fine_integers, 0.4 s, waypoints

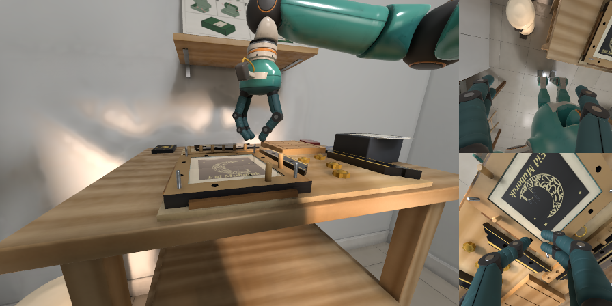R 485 -222 889, 3 2 -100, 82 57 4, 16, tips 0 -17 146, 12 17 147, -12 16 147. L 359 192 1070, 0 0 -100, 0 -100 0, 126, tips 0 75 145, 12 -74 147, -12 -74 147. Base. Camera 178 -35 926, 91 -36 -22, -37 -93 0
48491,-22231,88941,14435,27699,538,1567,0,-1671,14553,1152,1654,14681,-1152,1558,14666,35919,19199,106958,-31414,-6,-10,12610,0,7514,14544,1152,-7403,14656,-1151,-7403,14656,0,0,0

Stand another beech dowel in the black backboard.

61467,-26778,88000,14521,27828,33,1534,0,-1684,14552,1151,1624,14638,-1152,1552,14645,35940,19194,106967,-31417,-10,-1,12610,0,7514,14544,1151,-7403,14656,-1152,-7403,14656,-5,-1,0
